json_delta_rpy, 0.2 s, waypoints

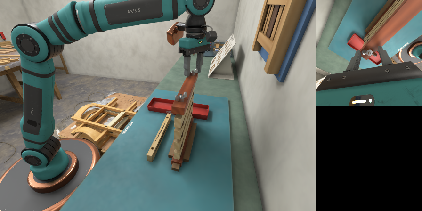R 797 275 1055, 0 0 -100, -56 -83 -1, 51. Camera 889 -302 1270, -33 78 -54, 93 36 -4

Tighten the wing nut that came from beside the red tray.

{"arm": {"position": {"x": -0.8, "y": 0.0, "z": -0.5}, "rotation": {"roll": -0.3, "pitch": 0.5, "yaw": 35.5}}}
